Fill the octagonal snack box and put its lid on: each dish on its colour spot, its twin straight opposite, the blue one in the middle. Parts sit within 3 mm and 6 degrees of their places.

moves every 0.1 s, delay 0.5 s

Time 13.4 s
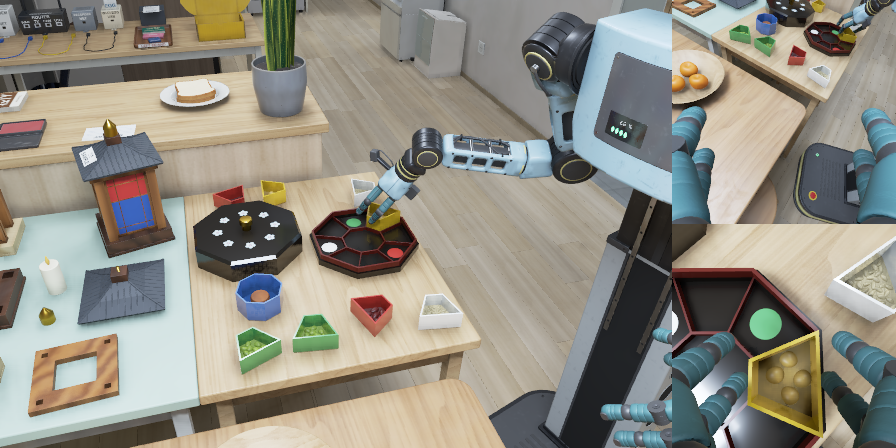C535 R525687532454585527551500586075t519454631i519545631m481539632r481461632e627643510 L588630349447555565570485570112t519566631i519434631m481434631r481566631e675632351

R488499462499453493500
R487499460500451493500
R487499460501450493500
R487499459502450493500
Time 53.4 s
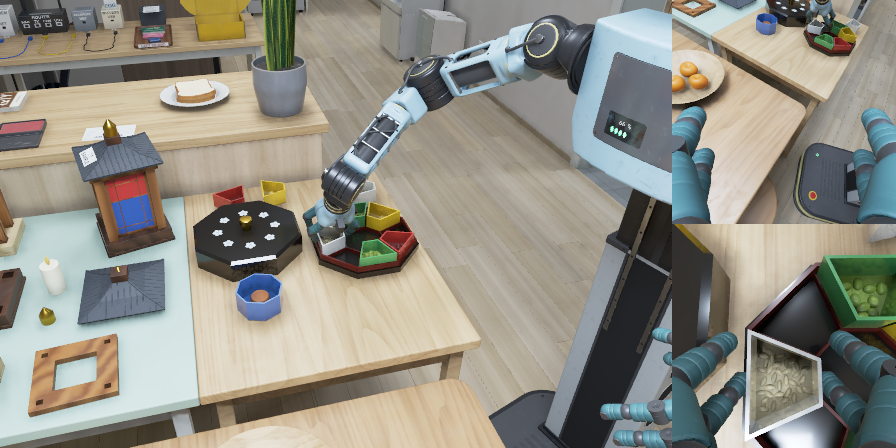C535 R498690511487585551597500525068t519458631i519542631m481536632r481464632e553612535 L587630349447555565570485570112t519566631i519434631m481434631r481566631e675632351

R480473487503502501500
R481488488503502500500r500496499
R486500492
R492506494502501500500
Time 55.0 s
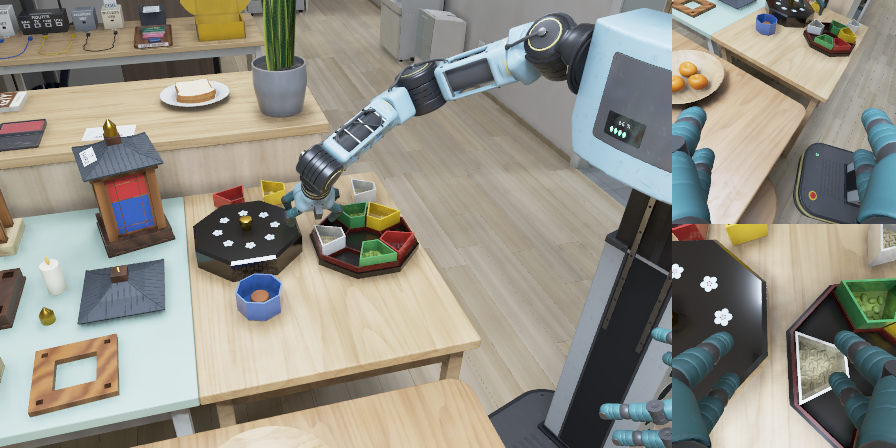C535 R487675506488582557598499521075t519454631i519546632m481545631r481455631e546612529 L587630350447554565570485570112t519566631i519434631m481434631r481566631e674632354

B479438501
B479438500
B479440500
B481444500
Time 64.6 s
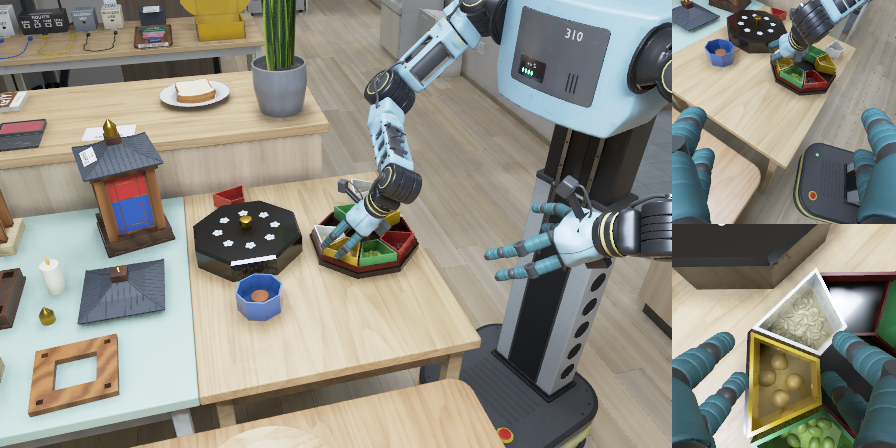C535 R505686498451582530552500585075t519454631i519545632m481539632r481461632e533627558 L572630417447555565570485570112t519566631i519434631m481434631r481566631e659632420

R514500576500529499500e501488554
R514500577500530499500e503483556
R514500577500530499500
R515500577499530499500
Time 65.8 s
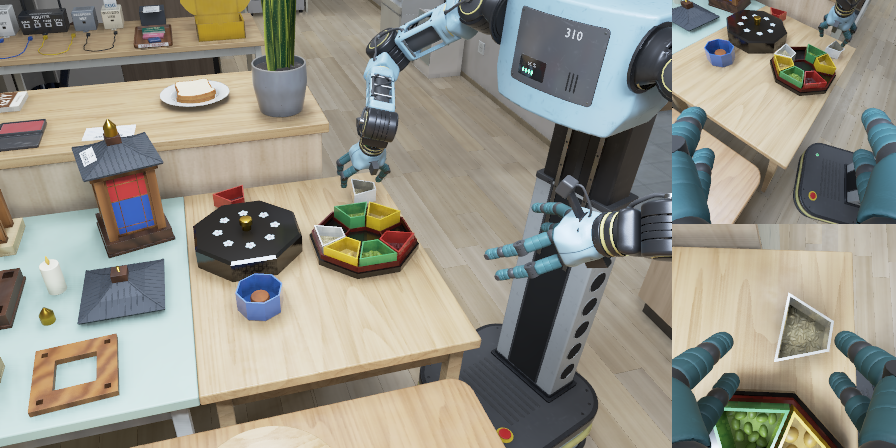C535 R519679560490585552598500519075t519454631i519546631m481545631r481455631e538613605 L572630418447555565570485570112t519566631i519434631m481434631r481566631e659632420

hold
R501500501
hold
R501503500t500503500i500496500m500495500r500505500
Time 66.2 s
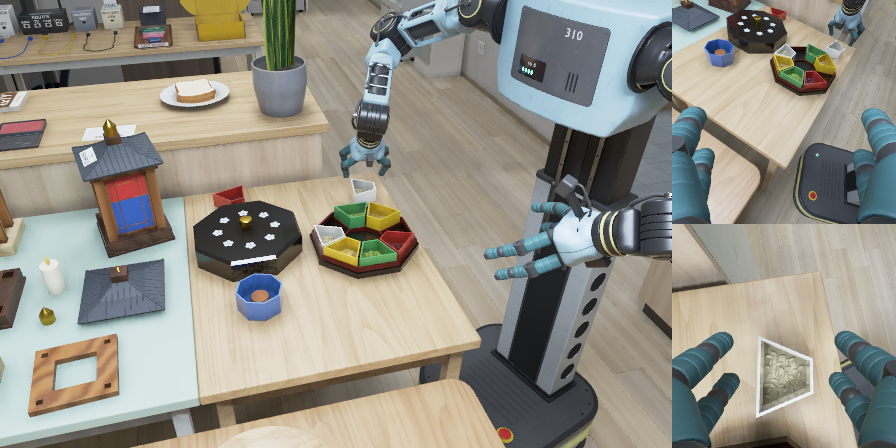C535 R520681568496585552600500509075t519454631i519546631m481545631r481455631e539609609 L572630418447555565570485570112t519566631i519434631m481434631r481566631e659632420

R501509499t500513500i500480499m500479499r500521499
R501517499t500504500i500493500m500493500r500507500
R501524499t500499500i500501500m500503500r500497500
R502526499i500508500m500509500r500491500
R501523499500500500500
R501516499
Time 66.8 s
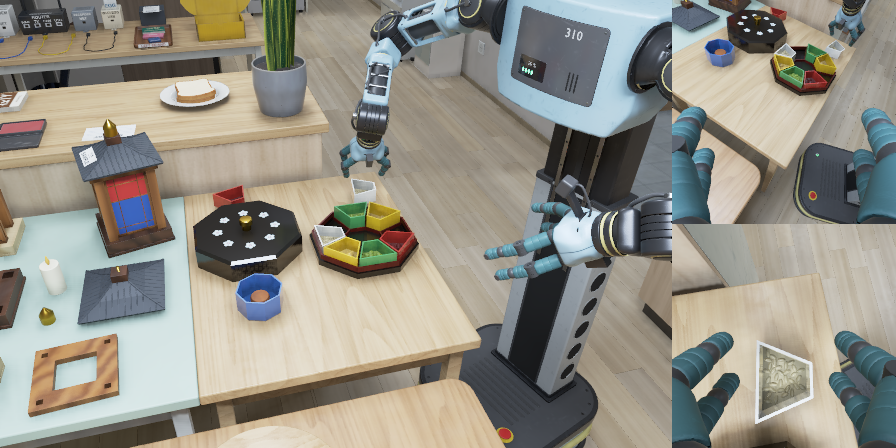C535 R520682568496585553600500508072t519456631i519544631m481543631r481457631e539610609 L572630418447555565570485570112t519566631i519434631m481434631r481566631e659632420

hold
hold
hold
R501500501
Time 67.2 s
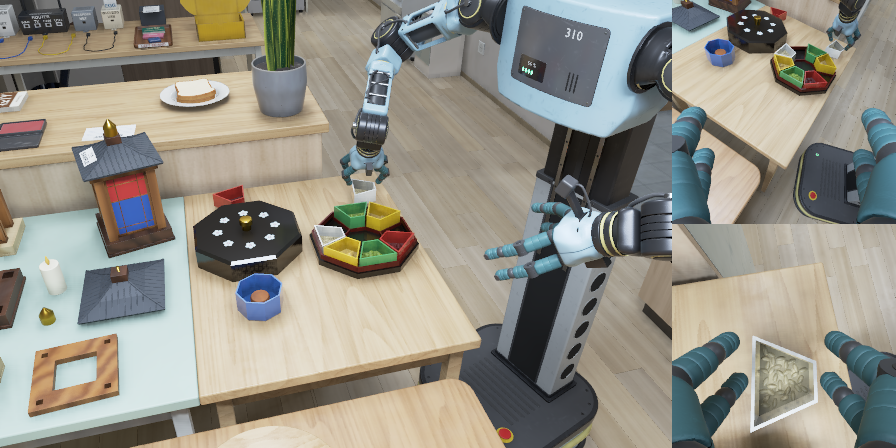C535 R520689567496585553600500508066t519458631i519541631m481541631r481459631e540614607 L572630418447555565570485570112t519566631i519434631m481434631r481566631e659632420

hold
Rm500492500r500508500
Rm500486500r500514500
hold
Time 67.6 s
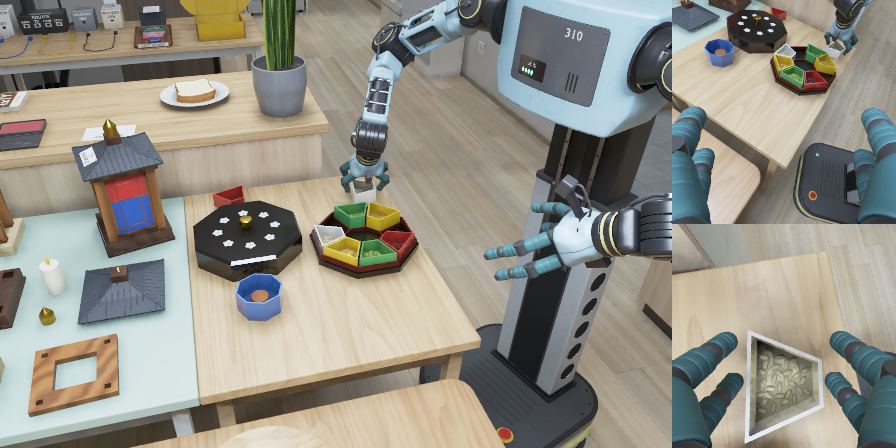C535 R520693567496585553600500508069t519457631i519542631m481542631r481458631e540615606 L572630418447555565570485570112t519566631i519434631m481434631r481566631e659632420

Rm500490500r500510500
Rm500484499r500516499
Rm500484498r500516498
hold
hold
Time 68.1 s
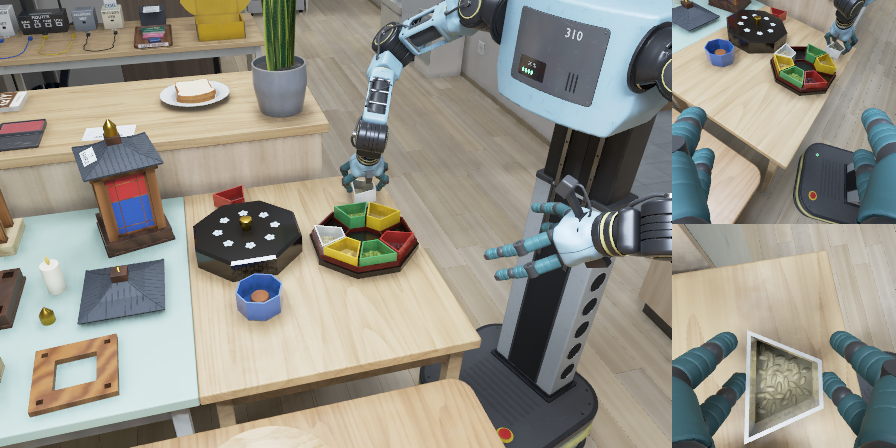C535 R520692567496585553600500508069t519457631i519542631m481536632r481464632e540615606 L572630418447555565570485570112t519566631i519434631m481434631r481566631e659632420

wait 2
R501491500
R501481500500501500500
R501467498500504500500
R502458495500509500500
R504458488500520500500
R506464483501530500500e489499489
R507477477501539500500e486501483
R508487474501545500500e483498481
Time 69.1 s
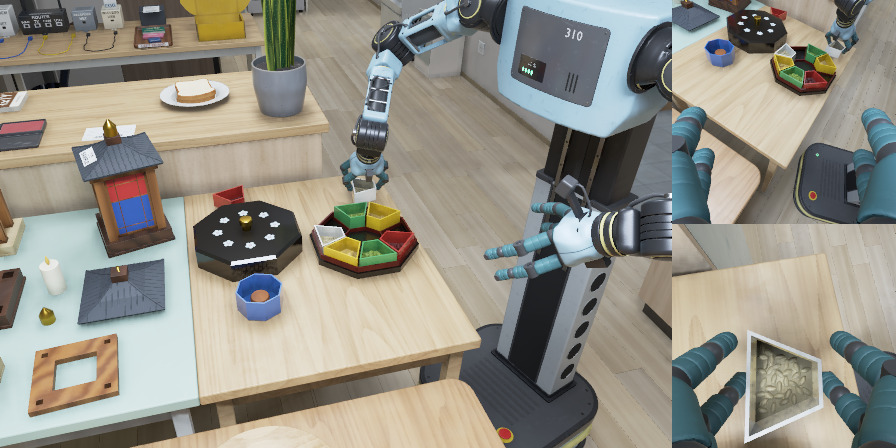C535 R520689567496585553600500508069t519457631i519542631m481536632r481464632e540613607 L571630418447555565570485570112t519566631i519434631m481434631r481566631e659632420

R509495472500547500500e484496483
R509498473500548500500e489498487
R509499473500549500500
R509499473500549499500
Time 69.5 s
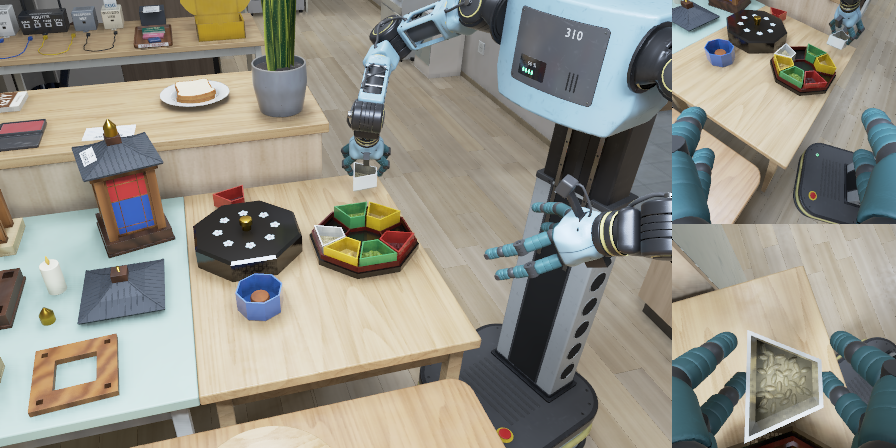C535 R522677563508585552599500485069t519457631i519542631m481536632r481464632e537611605 L572630418447555565570485570112t519566631i519434631m481434631r481566631e659632420

R510499473500549499500
R510499473500548500500
R510500473500548500500
R511500474499549500500
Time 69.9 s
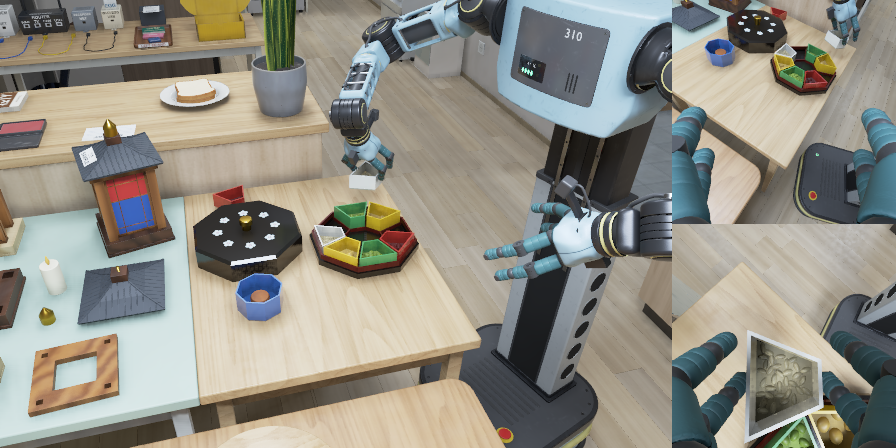C535 R524675554533585542579500438069t519457631i519542631m481536632r481464632e533611601 L571630418447555565570485570112t519566631i519434631m481434631r481566631e659632420

R511500474499549500500
R511499475499549500500
R511499474500548500500
R512499474500548500500
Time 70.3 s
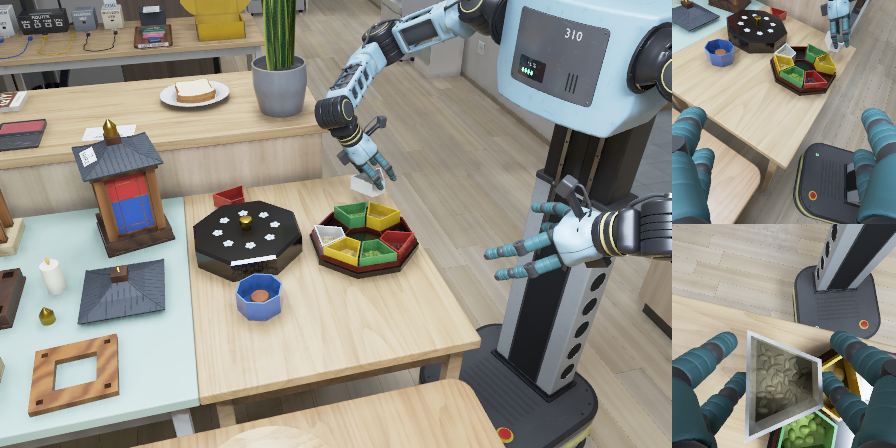C535 R528675545550584519535500407069t519457631i519542631m481536632r481464632e534612601 L572630418447555565570485570112t519566631i519434631m481434631r481566631e659632420

R512499474500548500500
R513499474499549500500
R513499473499549501500
R514500474499548501500
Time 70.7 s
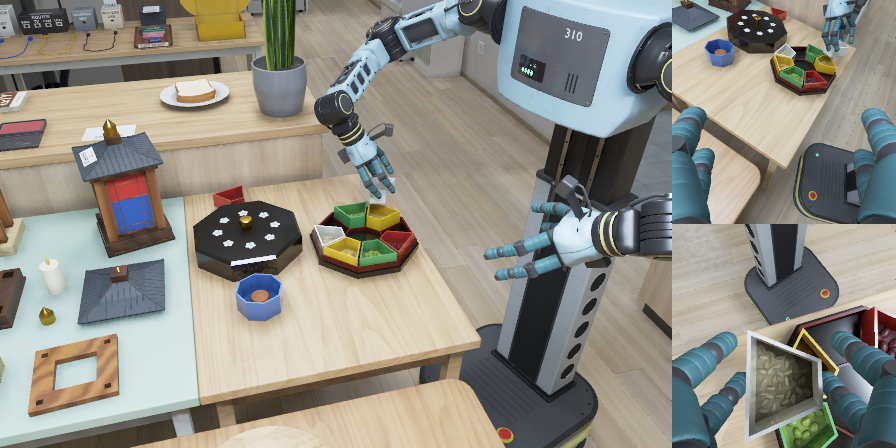C535 R531675535553585490482500402069t519457631i519542631m481536632r481464632e537609607 L572630418447555565570485570112t519566631i519434631m481434631r481566631e659632420

R513502475499544500500
R512504478499539500500
R509506483499528500500
R507508489499518500500
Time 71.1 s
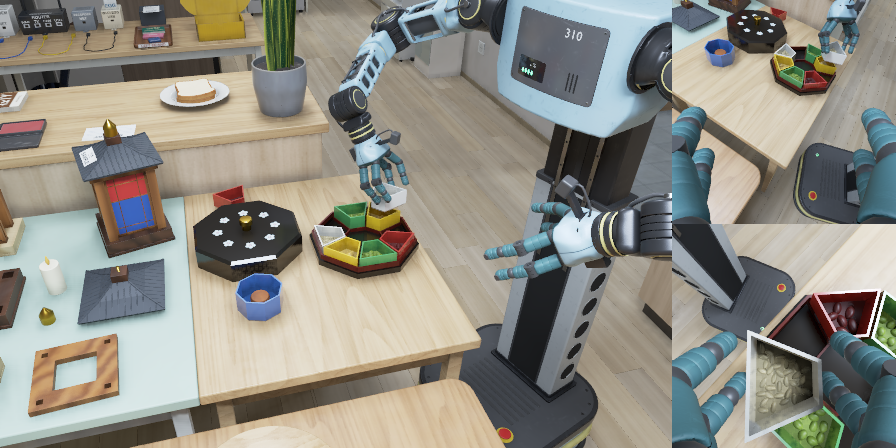C535 R534675526540585466434501425069t519457631i519542631m481536632r481464632e541604613 L572630418447555565570485570112t519566631i519434631m481434631r481566631e659632420

R504506495499509500500
hold
hold
hold
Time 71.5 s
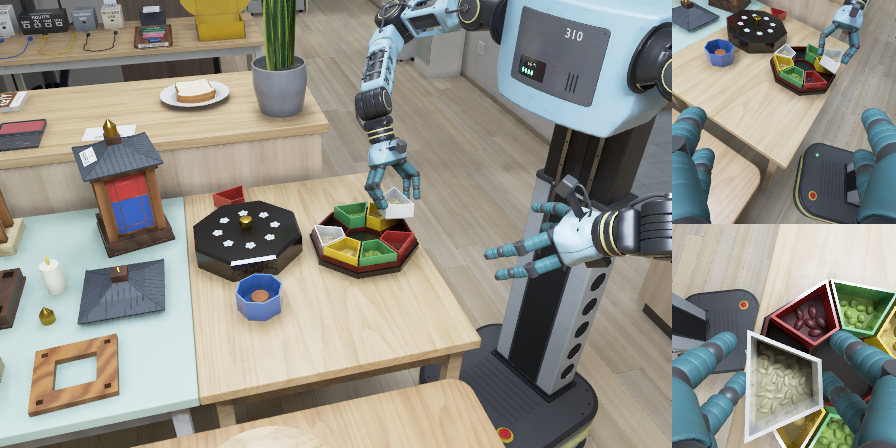C535 R537676518519585451407501464069t519457631i519542631m481536632r481464632e543604615 L572630418447555565570485570112t519566631i519434631m481434631r481566631e659632420

hold
R501502499
R501506498
R501514498
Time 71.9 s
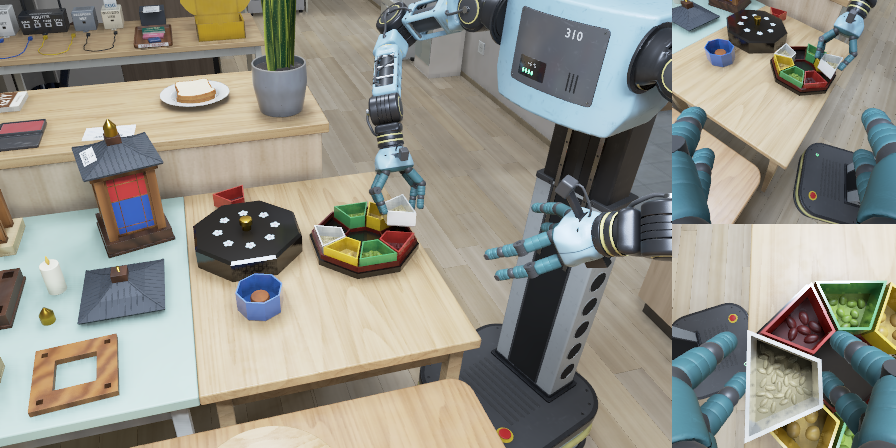C535 R538678516514585449403501475069t519457631i519542631m481536632r481464632e543605615 L572630418447555565570485570112t519566631i519434631m481434631r481566631e659632420

R501521499
R501524500
R501522501
R501518501500501501500
R501514501
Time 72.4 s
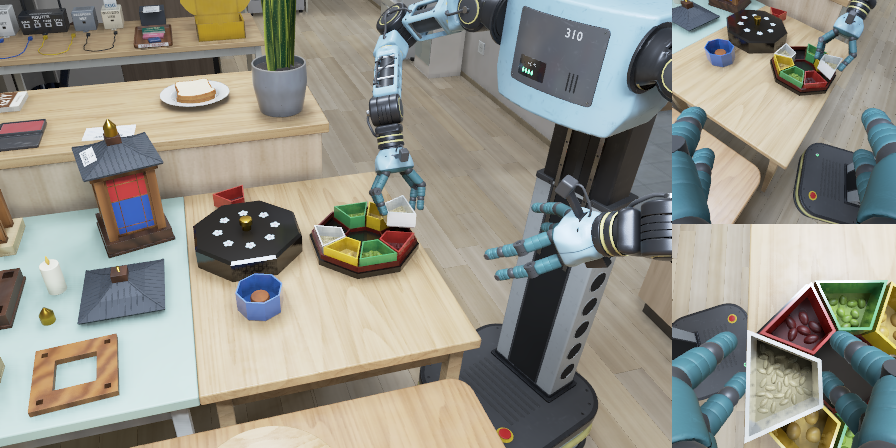C535 R538679515514585449403501475069t519457631i519542631m481536632r481464632e544607614 L572630418447555565570485570112t519566631i519434631m481434631r481566631e659632420

R501510501
R501506501
R501503500
R501501500
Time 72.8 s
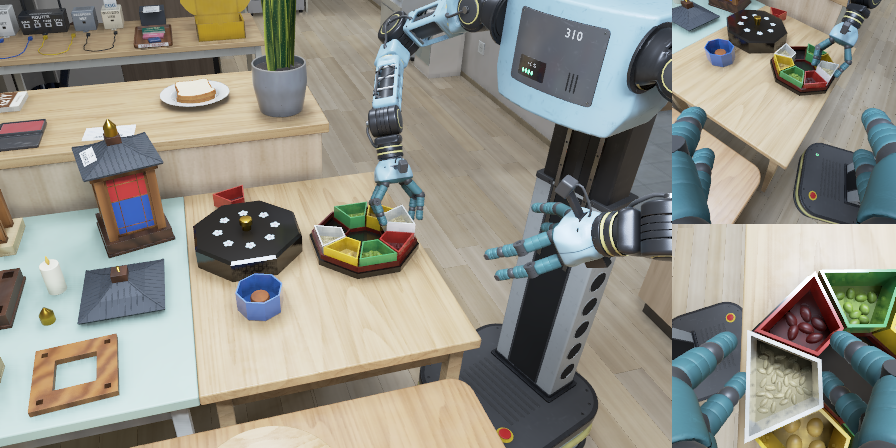C535 R538687515514585448403501475069t519457631i519542631m481536632r481464632e545612613 L572630418447555565570485570112t519566631i519434631m481434631r481566631e659632420

hold
hold
Rm500492499r500508499
R500498500m500499500r500499500
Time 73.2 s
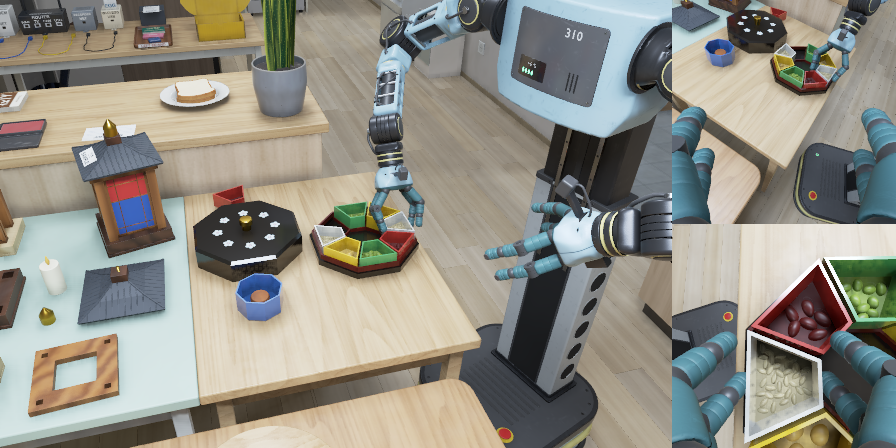C535 R538690515513585448403500476069t519457631i519542631m481535632r481464632e546613612 L572630418447555565570485570112t519566631i519434631m481434631r481566631e659632420

R500494500t500498500i500502500m500502500r500498500
R500488501t500495500i500505500m500504500r500496500
R497477502500501500500t500498500i500502500m500504500
R491469505500503500500i500501500
R477469510499508500500m500507500r500493500
R461475515499513500500m500506499r500494499
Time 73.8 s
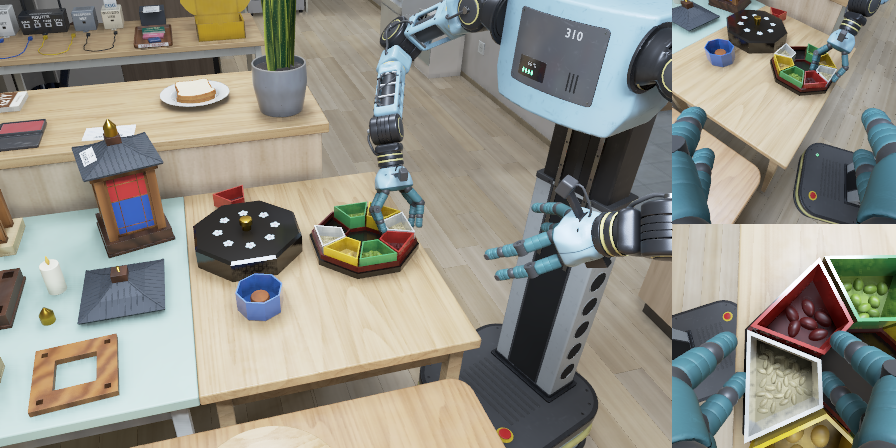C535 R538690515513585449403500476069t519457631i519543631m481536632r481462632e546613612 L572630418447555565570485570112t519566631i519434631m481434631r481566631e659632420

R446485520499518499500
R436493523499522500500
R430497526499524500500
R428499527499525501500
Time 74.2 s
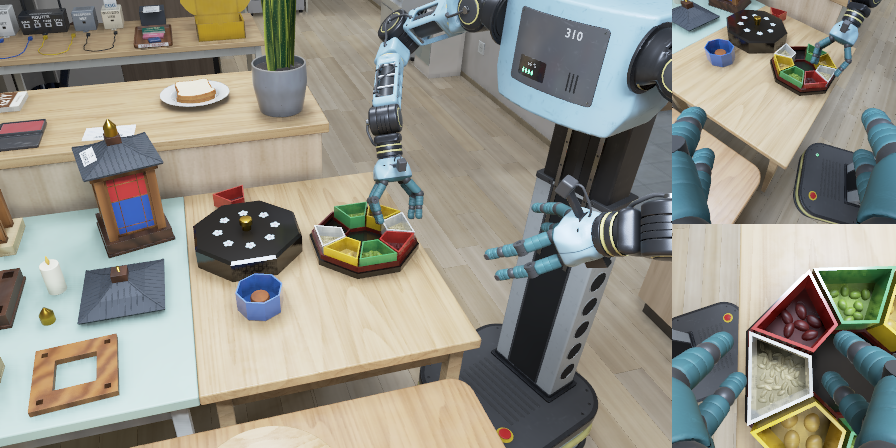C535 R535682516511585448402500479074t519455631i519545631m481541632r481459632e544607614 L572630418447555565570485570112t519566631i519434631m481434631r481566631e659632420

R427499527499525501500
R427499527499525501500
R428500527499525501500
R428500527499525501500
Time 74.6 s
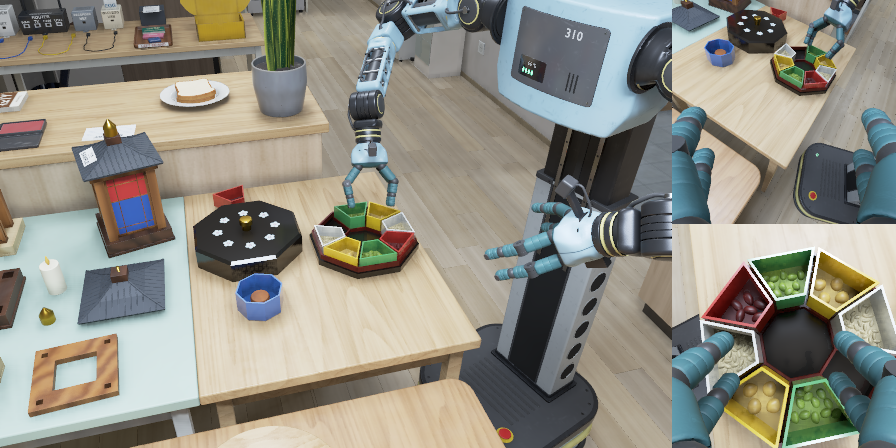C535 R513678524498584446400501504074t519455631i519545631m481545631r481455631e543599617 L571630418447555565570485570112t519566631i519434631m481434631r481566631e659632420

R428500527499525501500
R428501527500525501500
R428500527500526501500
R428501526500526501500t500499500
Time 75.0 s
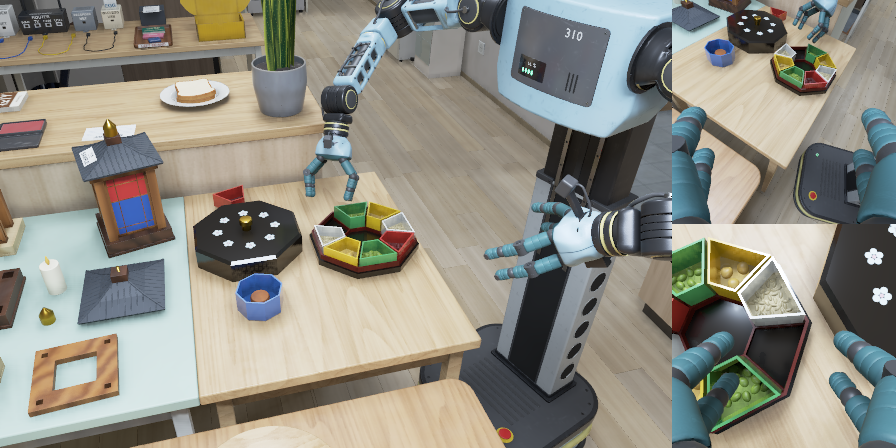C535 R492678532485584447404501528074t519455631i519545631m481545631r481454631e542599616 L572630418447555565570485570112t519566631i519434631m481434631r481566631e659632420

R428501526500526501500
R429501525500525502500
R435503523500523502500
R443505520500520502500
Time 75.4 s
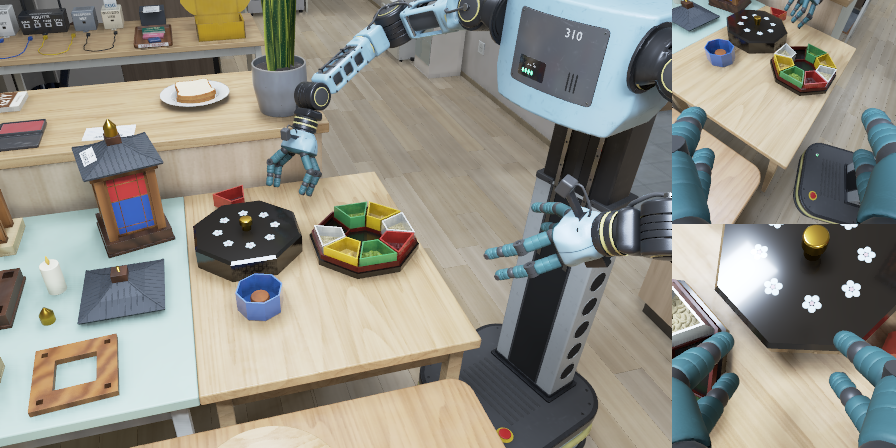C535 R465678542469583453417501556074t519455631i519545631m481545631r481454631e540606612 L571630418447555565570485570112t519566631i519434631m481434631r481566631e659632420

R459508515501515501500
R475509509501510501500
R489507504
hold
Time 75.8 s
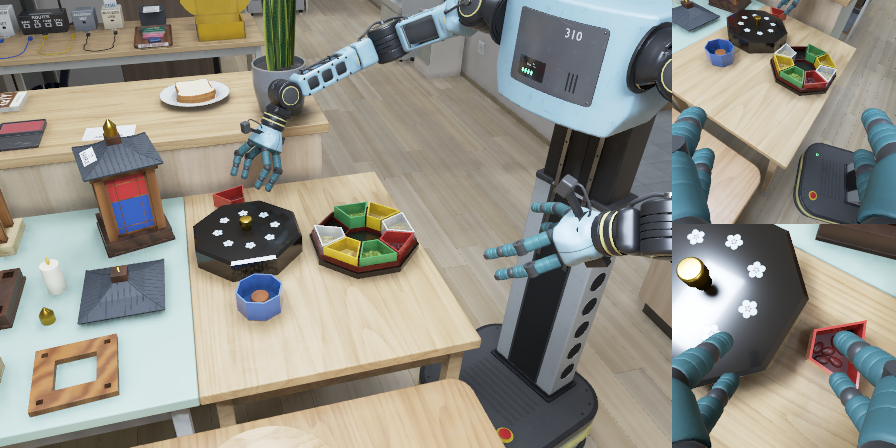C535 R444678550459582461433501574075t519454631i519545631m481546631r481454631e535613601 L571630418447555565570485570112t519566631i519434631m481434631r481566631e659632420

hold
R501500500
hold
hold
